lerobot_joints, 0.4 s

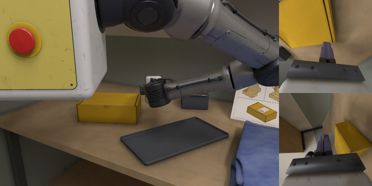R joints 42 63 -89 128 -42 -65 15, 457 -260 152, 98 9 -18, -17 -2 -98, 0. L joints 67 12 -74 72 70 -87 24, 587 0 147, -2 -14 -99, 53 84 -13, 0. Torso joints 393. Base. Camera -416 -222 417, 95 1 -31, 0 -100 -1
{"right_j1.pos": 41.6, "right_j2.pos": 63.2, "right_j3.pos": -88.6, "right_j4.pos": 127.7, "right_j5.pos": -41.6, "right_j6.pos": -64.8, "right_j7.pos": 15.1, "right_grip.pos": 0, "left_j1.pos": 67.0, "left_j2.pos": 11.6, "left_j3.pos": -73.6, "left_j4.pos": 72.1, "left_j5.pos": 70.2, "left_j6.pos": -87.1, "left_j7.pos": 24.4, "left_grip.pos": 0, "t1.pos": 392.7, "forward.pos": 0.0, "left.pos": 0.0, "turn_left.pos": 0.0}

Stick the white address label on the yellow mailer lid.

{"right_j1.pos": 42.5, "right_j2.pos": 46.8, "right_j3.pos": -88.9, "right_j4.pos": 124.8, "right_j5.pos": -38.2, "right_j6.pos": -73.9, "right_j7.pos": 5.8, "right_grip.pos": 0, "left_j1.pos": 67.0, "left_j2.pos": 11.6, "left_j3.pos": -73.6, "left_j4.pos": 72.1, "left_j5.pos": 70.2, "left_j6.pos": -87.1, "left_j7.pos": 24.4, "left_grip.pos": 0, "t1.pos": 392.5, "forward.pos": 0.0, "left.pos": 0.0, "turn_left.pos": 0.0}
